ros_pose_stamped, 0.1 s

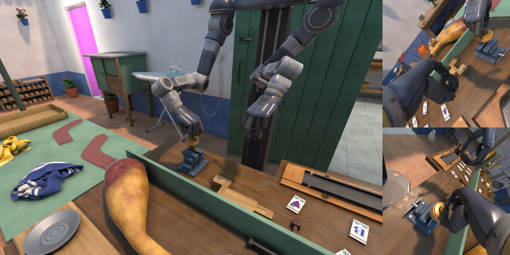R 478 -121 169, 0 0 -100, -20 98 0, 5, tips 18 33 106, 19 60 108, 7 44 67, -10 40 60, -21 39 54. L 415 118 233, 0 0 -100, -94 34 0, 52, tips 15 -13 124, 24 -79 125, 6 -80 126, -10 -43 56, -22 -42 51. Base. Camera 996 284 555, -70 -55 -46, -60 80 -4
right_pose: {position: {x: 0.4782, y: -0.1206, z: 0.1692}, orientation: {x: -0.100, y: 0.995, z: -0.001, w: 0.001}}
right_gripper: {position: 0.0045}
right_thumb: {thumb_x: 0.0177, thumb_y: 0.0326, thumb_z: 0.1060}
right_index: {index_x: 0.0187, index_y: 0.0603, index_z: 0.1080}
right_middle: {middle_x: 0.0066, middle_y: 0.0439, middle_z: 0.0674}
right_ring: {ring_x: -0.0096, ring_y: 0.0400, ring_z: 0.0599}
right_little: {little_x: -0.0209, little_y: 0.0395, little_z: 0.0545}
left_pose: {position: {x: 0.4148, y: 0.1182, z: 0.2330}, orientation: {x: -0.573, y: 0.819, z: -0.002, w: 0.001}}
left_gripper: {position: 0.0518}
left_thumb: {thumb_x: 0.0154, thumb_y: -0.0126, thumb_z: 0.1242}
left_index: {index_x: 0.0241, index_y: -0.0791, index_z: 0.1253}
left_middle: {middle_x: 0.0062, middle_y: -0.0795, middle_z: 0.1259}
left_ring: {ring_x: -0.0100, ring_y: -0.0431, ring_z: 0.0558}
left_little: {little_x: -0.0220, little_y: -0.0419, little_z: 0.0506}
base: {forward: 0.0000, left: 0.0000, turn_left: 0.000}

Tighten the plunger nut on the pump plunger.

right_pose: {position: {x: 0.4781, y: -0.1218, z: 0.1686}, orientation: {x: 0.115, y: 0.993, z: -0.001, w: 0.001}}
right_gripper: {position: 0.0000}
right_thumb: {thumb_x: 0.0187, thumb_y: 0.0412, thumb_z: 0.1016}
right_index: {index_x: 0.0203, index_y: 0.0494, index_z: 0.1024}
right_middle: {middle_x: 0.0066, middle_y: 0.0439, middle_z: 0.0648}
right_ring: {ring_x: -0.0097, ring_y: 0.0401, ring_z: 0.0587}
right_little: {little_x: -0.0206, little_y: 0.0395, little_z: 0.0534}
left_pose: {position: {x: 0.4151, y: 0.1184, z: 0.2330}, orientation: {x: -0.573, y: 0.819, z: -0.001, w: 0.001}}
left_gripper: {position: 0.0368}
left_thumb: {thumb_x: 0.0159, thumb_y: -0.0247, thumb_z: 0.1232}
left_index: {index_x: 0.0235, index_y: -0.0740, index_z: 0.1246}
left_middle: {middle_x: 0.0061, middle_y: -0.0737, middle_z: 0.1249}
left_ring: {ring_x: -0.0101, ring_y: -0.0433, ring_z: 0.0557}
left_little: {little_x: -0.0216, little_y: -0.0419, little_z: 0.0505}
